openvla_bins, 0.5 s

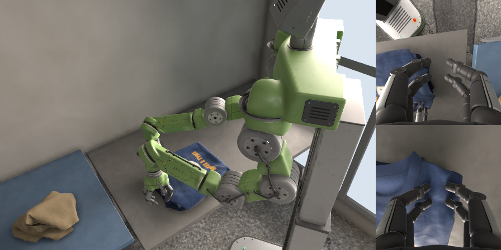R -155 205 1436, 6 80 60, -58 -47 67, 27, tips 19 -22 146, 18 21 146, -18 22 146, -18 -21 146. L -116 299 1155, 5 79 60, -90 30 -31, 28, tips 18 22 146, 18 -22 146, -18 -22 147, -18 21 147. Base. Camera 1106, -6 -79 -60

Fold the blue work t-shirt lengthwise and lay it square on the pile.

128 131 130 128 128 128 55 128 128 128 128 128 128 128 128 128 128 127 129 128 128 128 128 128 128 56 128 128 128 128 128 128 128 128 128 128 128 128 128 128 128
